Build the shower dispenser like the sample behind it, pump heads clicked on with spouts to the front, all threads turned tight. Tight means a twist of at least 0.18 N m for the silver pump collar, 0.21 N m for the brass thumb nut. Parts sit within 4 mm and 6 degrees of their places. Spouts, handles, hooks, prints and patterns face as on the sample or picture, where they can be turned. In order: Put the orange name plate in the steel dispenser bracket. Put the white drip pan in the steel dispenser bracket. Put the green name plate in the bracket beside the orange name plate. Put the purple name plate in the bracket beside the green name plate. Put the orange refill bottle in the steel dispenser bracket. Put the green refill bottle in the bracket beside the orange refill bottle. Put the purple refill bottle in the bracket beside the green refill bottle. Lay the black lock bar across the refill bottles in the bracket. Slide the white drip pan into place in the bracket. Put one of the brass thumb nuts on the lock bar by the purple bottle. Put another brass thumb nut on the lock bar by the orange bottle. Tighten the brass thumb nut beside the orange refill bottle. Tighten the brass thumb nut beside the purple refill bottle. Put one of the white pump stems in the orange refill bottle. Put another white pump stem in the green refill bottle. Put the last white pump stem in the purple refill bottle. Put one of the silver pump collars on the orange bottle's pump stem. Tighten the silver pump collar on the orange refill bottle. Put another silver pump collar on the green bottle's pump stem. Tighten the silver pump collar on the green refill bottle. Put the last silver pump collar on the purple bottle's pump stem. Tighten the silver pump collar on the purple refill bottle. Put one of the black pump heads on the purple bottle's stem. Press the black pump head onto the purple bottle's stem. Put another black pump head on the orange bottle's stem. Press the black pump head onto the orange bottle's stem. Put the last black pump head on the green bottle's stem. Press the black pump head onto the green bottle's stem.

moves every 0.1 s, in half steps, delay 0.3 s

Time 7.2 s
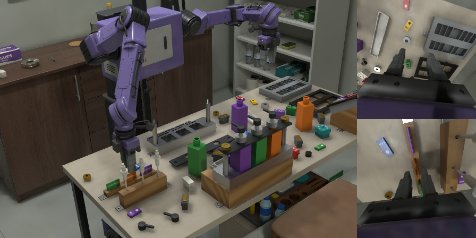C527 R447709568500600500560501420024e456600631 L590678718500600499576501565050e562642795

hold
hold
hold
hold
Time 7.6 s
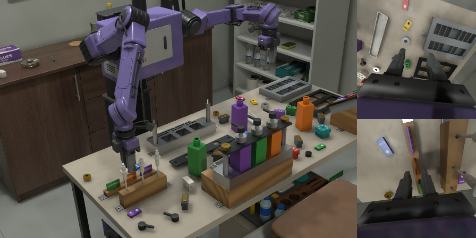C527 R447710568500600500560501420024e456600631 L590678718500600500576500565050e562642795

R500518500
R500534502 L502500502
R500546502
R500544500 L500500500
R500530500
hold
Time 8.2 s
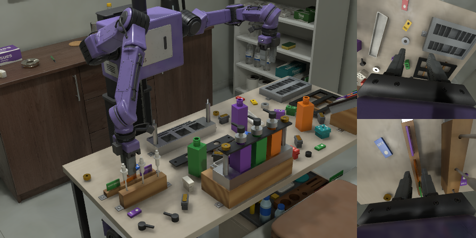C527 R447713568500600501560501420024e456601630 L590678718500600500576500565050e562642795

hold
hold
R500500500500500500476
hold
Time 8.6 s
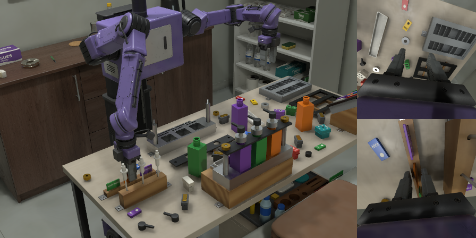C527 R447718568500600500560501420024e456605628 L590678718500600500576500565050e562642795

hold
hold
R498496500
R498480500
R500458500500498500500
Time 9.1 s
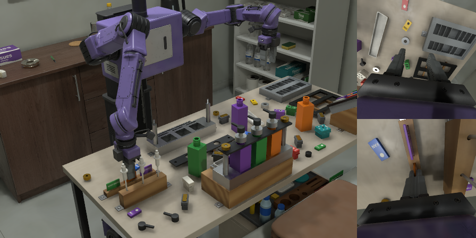C527 R447718568500600500560501420003e456605628 L590678718500600500576500565050e562642795

R503436505500488500500
R508422514500474500500e499454540
R517422527500446500500
R525428541500422500500e479436549
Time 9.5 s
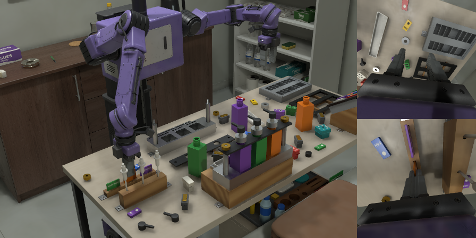C527 R447714568500600500561500421003e456603629 L590678718500600500576500565050e562642795

R530442548500404500500e468436545
R529454552502396500500e466442541
R531466552502394500500e473456538
R531474552502394500500e478462535
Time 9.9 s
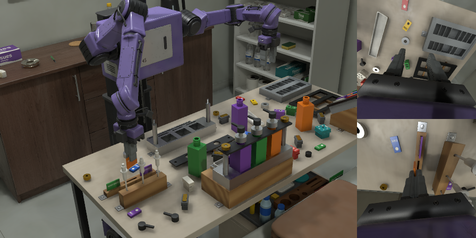C527 R450701573500600500584500446003e454594637 L590678718500600500576500565050e562642795

R533480553502394500500e476466532
R531482552502394500500e475468528
R531484552500394500500e471470525
R531486552500396498500e470472521
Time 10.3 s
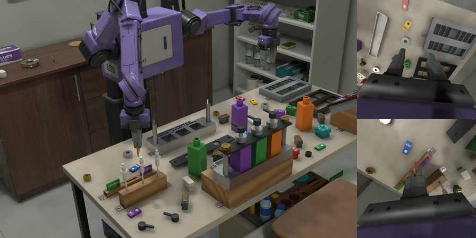C527 R456694582500600500600500507003e449584644 L590678718500600500576500565050e562642795

R531490552500396498500e468476519
R532492550502394500500
R532494550502394500500
R531494552502394500500
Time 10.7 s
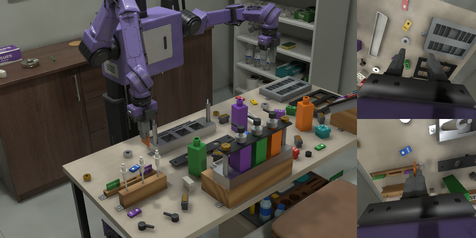C527 R461692592500600499576500565003e444579649 L590678718500600500576500565050e562642795

R531496552500394500500
R531496552500394500500
R533498553500396500500
R531498552502396500500e477492494
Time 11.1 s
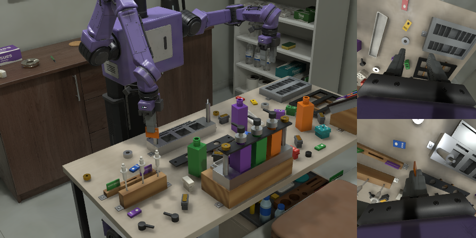C527 R467691601500600500521500598003e439575651 L590678718500600500576500565050e562642795

R531500552502396500500e479494492
R532502550500394498500e480496488
R531504552500394498500
R531504552500394498500
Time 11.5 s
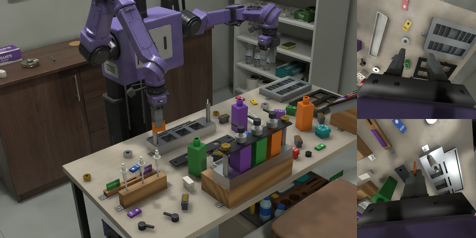C527 R472690610499600500458500591003e434573651 L590678718500600500576500565050e562642795

R531504552500396500500
R531504552500396500500
R531506552502396500500
R531508552502394500500
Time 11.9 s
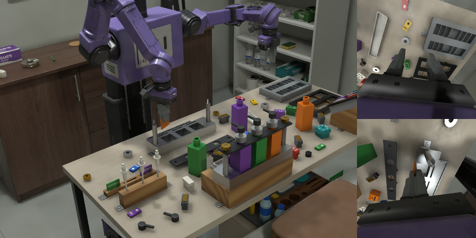C527 R478691619500600500412500547003e431573648 L590678718500600500576500565050e562642795

R531510552502394500500
R531510552500396500500
R531510552500396498500e511518472
R533512553500396498500e515522472
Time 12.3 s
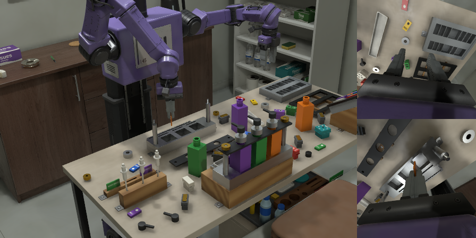C527 R484692628500600500401500484003e429575643 L590678718500600500576500565050e562642795

R531514552502394498500e518526469
R532516550500394500500e520532465
R532516550500396500500e524534466
R534520551500396500500e530536467
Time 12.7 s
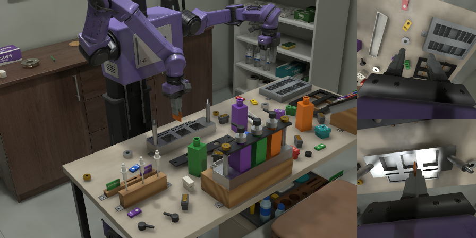C527 R489694638500600500430500428003e431578638 L590678718500600500576500565050e562642795

R531522552502396500500e534540469
R531526552502396500500
R529532552502398498500
R528538548500404498500e538564458
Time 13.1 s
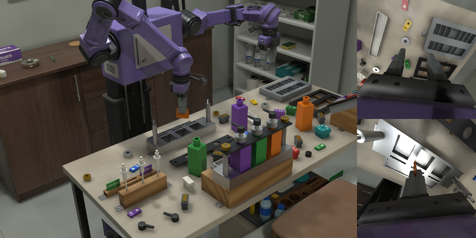C527 R495697647499600500487499401003e435584632 L590678718500600500576500565050e562642795

R522540536500426498500e533572453
R516540525500450498500e524570456
R508528512500474500500e515546474
hold
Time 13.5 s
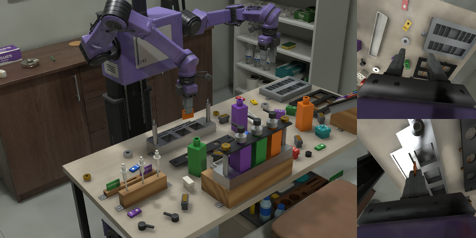C527 R500703655500600500547500412003e442592627 L590678718500600500576500565050e562642795

hold
hold
hold
R500502500
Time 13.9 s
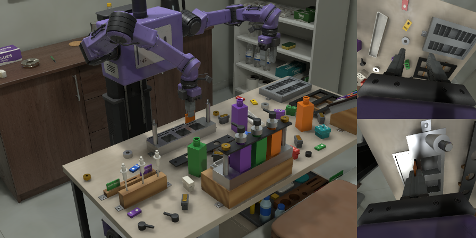C527 R502708658500600500561500421003e446602621 L590678718500600500576500565050e562642795

R502502500
R502506500
R500508500
R500512500
R500512500
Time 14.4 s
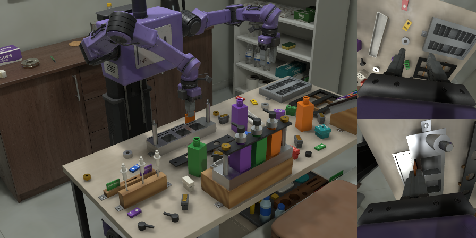C527 R502708658500600500561500420003e446602621 L590678718500600500576500565050e562642795

R500512500
R498512500
R498512500
R500512500
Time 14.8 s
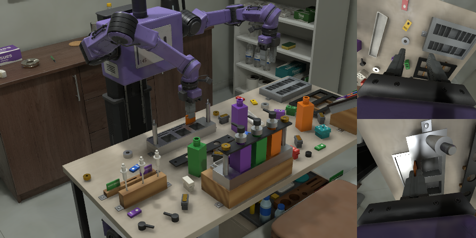C527 R502709658500600500560500420003e447602622 L590678718500600500576500565050e562642795

R500512500
R500512500
R500512500
R500510500
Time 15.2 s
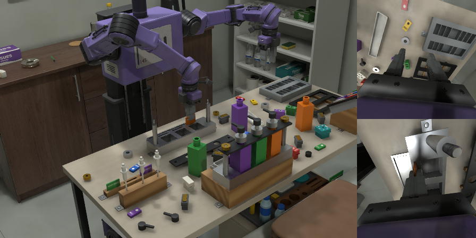C527 R502711658500600499560500420003e448603622 L590678718500600500576500565050e562642795

hold
hold
R498502500500500500521 L500500500500500500472
hold
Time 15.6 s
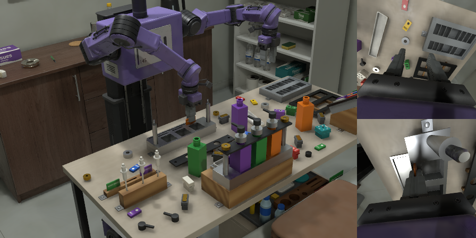C527 R502714658500600500560500420003e449605622 L590678718500600500576500565050e562642795

hold
hold
R500498500 L498498498
R500480500 L488498490500502500500
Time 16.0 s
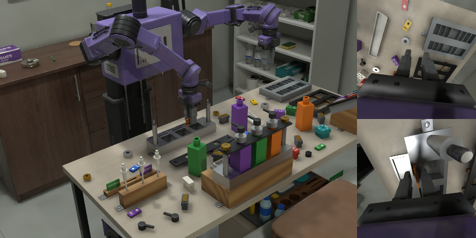C527 R502714658500600500560500420024e449605622 L590678718500600500576500565021e562642795

R500460500 L471502479500508500500
R495434493500506498500 L448522460500514500500
R487418481500516500500 L429544445500518500500e513448482
R471408458500538500500 L417568432500522500500e520442465
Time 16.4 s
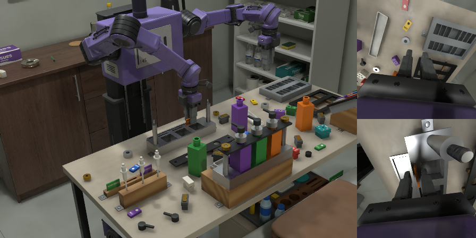C527 R502713658500600500560500420024e449604622 L590678718500600500576500565022e562641795

R457410435502558500500 L409582427498524500500e524436447
R442424414502576500500 L408590425498526500500
R434442405500586500500 L411594429498524500500
R429458398500594502500 L416596434498524502500
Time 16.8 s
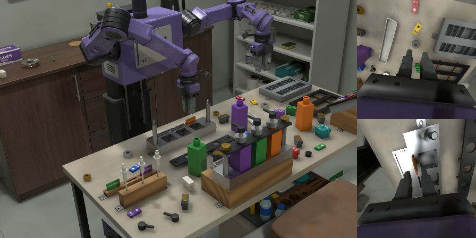C527 R500700655500600500553500415024e440597621 L579685710500600501582499557022e564633792

R427470396500596502500 L425594442498520502500
R428480394500596502500 L445580456498516502500
R428486394500596502500 L464562471
R426492393500598502500 L482536485
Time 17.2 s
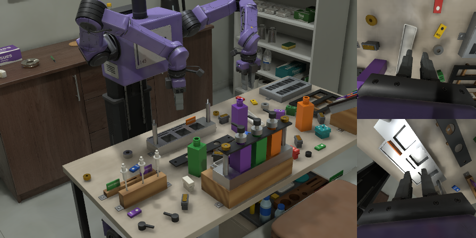C527 R489689639501600500507500400024e420589621 L564701697501600501590499545022e569620777

R426498393500598502500 L493516495498502500500e506512491
R426502393500598502500 L498504500e504510503
R426508391498598502500 Le503506507
R426512391498598502500
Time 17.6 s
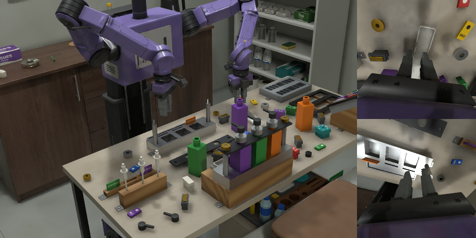C527 R477686621501600501451501413024e405586623 L556713691500600501592500538022e572618763

R426516391498598502500
R426520391500598502500
R426524391500596502500
R426528393500596502500
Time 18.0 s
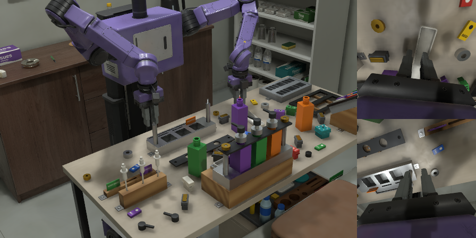C527 R464686602501600501411501454024e398585625 L556713691500600500593500538022e573619764

R426534393498596502500
R427542396498594502500
R429550398498590502500
R435560407500584502500
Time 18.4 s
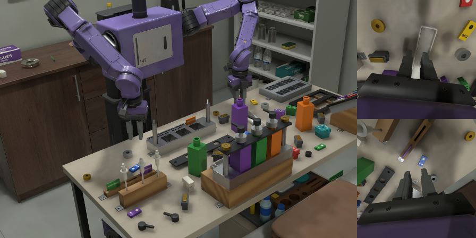C527 R452690584501600501401501511024e397586624 L556713691500600500593500538022e573619764

R442568416500574502500
R458568440498554502500
R474560463498532502500
R488538486
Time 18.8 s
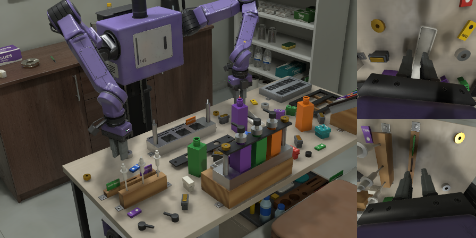C527 R440698566501600501421500562024e400591618 L556713691500600500593500538022e573619764

hold
R500504500
hold
hold
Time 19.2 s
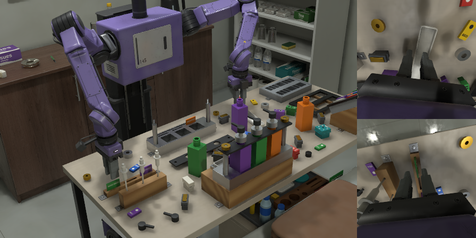C527 R434709558500600501439499579024e404598613 L556713691500600500593500538022e573619764

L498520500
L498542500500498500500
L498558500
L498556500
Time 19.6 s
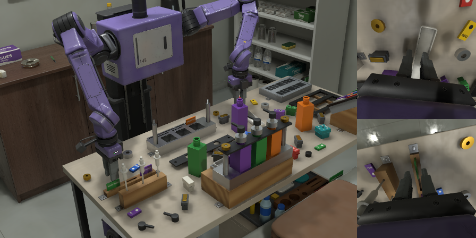C527 R434710558500600500439500579024e404598612 L556713691500600500593500538022e573619763

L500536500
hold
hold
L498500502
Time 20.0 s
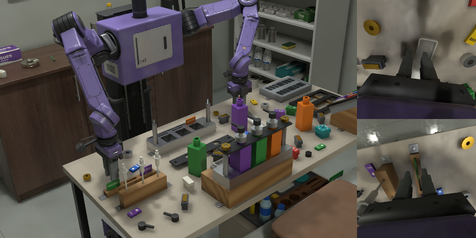C527 R434710558500600500439500579024e404598612 L556721691500600500592500538022e574621759

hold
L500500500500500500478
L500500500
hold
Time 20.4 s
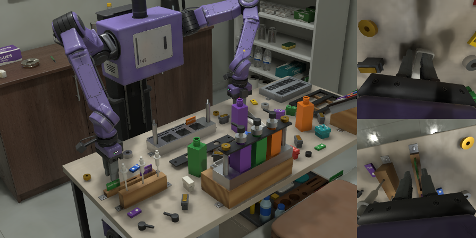C527 R434710558500600500439500579024e404598612 L556724691500600500592500538022e574622758

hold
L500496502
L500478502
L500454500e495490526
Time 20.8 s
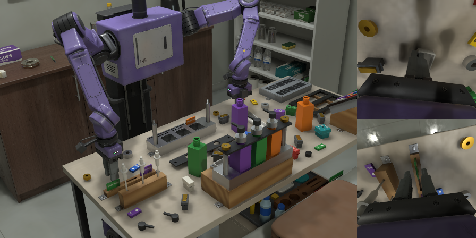C527 R434710558500600500439500579024e404598612 L556724691500600500592500538002e574622758

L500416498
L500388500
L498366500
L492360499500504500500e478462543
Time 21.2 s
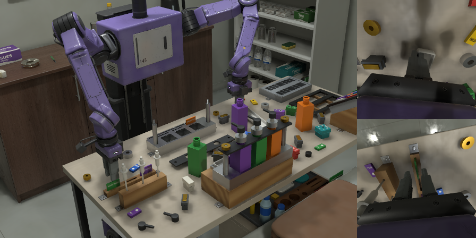C527 R434710558500600500439500579024e404598612 L556719691500600500592500538002e574621760

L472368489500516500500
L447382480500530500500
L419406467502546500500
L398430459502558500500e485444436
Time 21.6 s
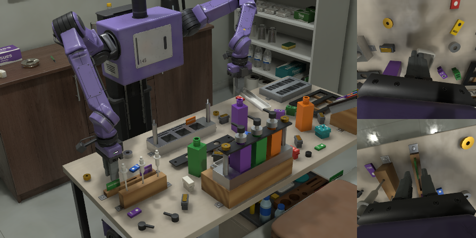C527 R434710558500600500439500579024e404598612 L555696691500600499593500537002e570614768

L384456453502566500500e486452416
L377478452500568502500e487462404
L375498451500570502500e483470391
L373514451500570502500e480482383
